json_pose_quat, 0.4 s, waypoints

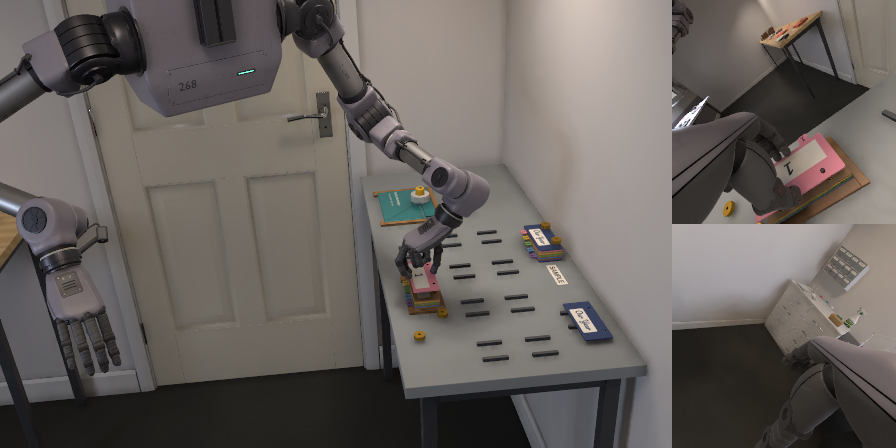R 304 -370 1028, 0 0 -100, 100 0 0, 96, tips 15 -12 123, 26 105 124, 5 106 125, -16 106 122, -40 102 103. L 234 355 866, 0 0 -100, 47 88 0, 41, tips 14 -19 124, 23 -74 125, 5 -77 126, -12 -42 56, -28 -40 51. Base. Camera 1374 -513 1709, -78 45 -45, 53 84 -8
{"right": {"position": [0.304, -0.370, 1.028], "rotation": [0.000, 0.707, 0.707, 0.000], "gripper": 0.096, "thumb": [0.015, -0.012, 0.123], "index": [0.026, 0.105, 0.124], "middle": [0.005, 0.106, 0.125], "ring": [-0.016, 0.106, 0.122], "little": [-0.040, 0.102, 0.103]}, "left": {"position": [0.234, 0.355, 0.866], "rotation": [0.000, -0.241, -0.971, 0.001], "gripper": 0.041, "thumb": [0.014, -0.019, 0.124], "index": [0.023, -0.074, 0.125], "middle": [0.005, -0.077, 0.126], "ring": [-0.012, -0.042, 0.056], "little": [-0.028, -0.040, 0.051]}, "base": [0.000, 0.000, 0.000]}

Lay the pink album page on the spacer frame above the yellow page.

{"left": {"position": [0.234, 0.355, 0.859], "rotation": [0.001, -0.242, -0.970, 0.000], "gripper": 0.026, "thumb": [0.016, -0.035, 0.121], "index": [0.023, -0.068, 0.124], "middle": [0.005, -0.068, 0.124], "ring": [-0.011, -0.042, 0.057], "little": [-0.027, -0.039, 0.052]}}
